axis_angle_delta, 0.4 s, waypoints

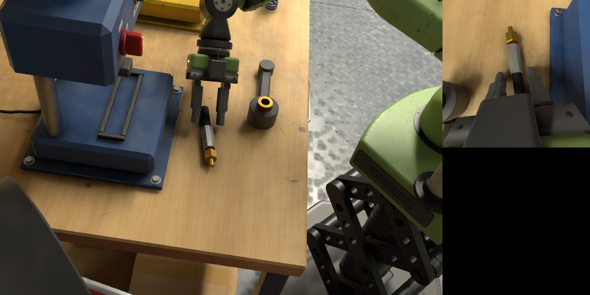R 331 388 905, -54 45 -71, 52 84 14, 40. Camera -172 858 1689, 43 -45 -78, -62 -78 10

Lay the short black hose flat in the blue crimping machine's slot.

position: 0.0 0.1 0.0; gripper: 0.0
